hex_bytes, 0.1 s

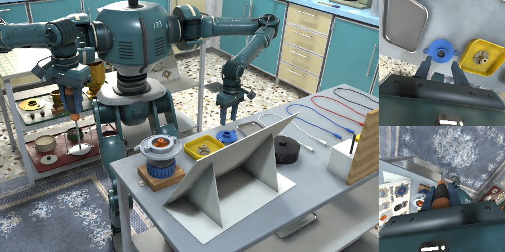R -309 498 920, 0 100 0, -94 0 34, 29. L 168 736 1279, -1 100 0, -73 -1 -68, 49. Base. Camera 822, 1 51 86, 100 -2 0

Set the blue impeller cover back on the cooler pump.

800800800800800800FFF8007FF8418008008008CE800800800
